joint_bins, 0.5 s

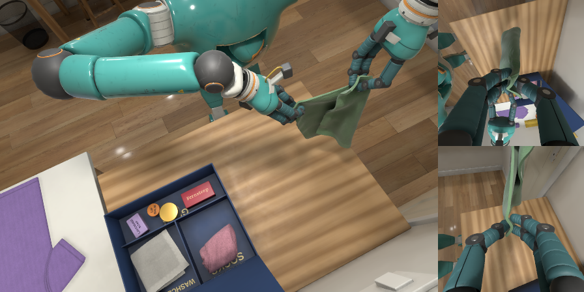R joints 141 74 -89 116 122 -44 74, 467 4 304, 19 68 -70, 98 -14 13, 0, tips 0 -10 147, 12 7 147, -12 6 148. L joints 154 68 -94 87 -49 91 44, 496 125 376, 6 -25 -97, 98 -15 10, 0, tips 0 8 146, 12 -6 148, -12 -6 147. Torso joints 384. Base. Camera 719 -216 852, -39 5 -92, 34 94 -9

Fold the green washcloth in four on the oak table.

146 128 134 111 135 77 116 0 128 128 128 128 128 128 128 128 128 111 150 137 154 142 85 137 0 128 128 128 128 128 128 128 128 128 128 128 128 128
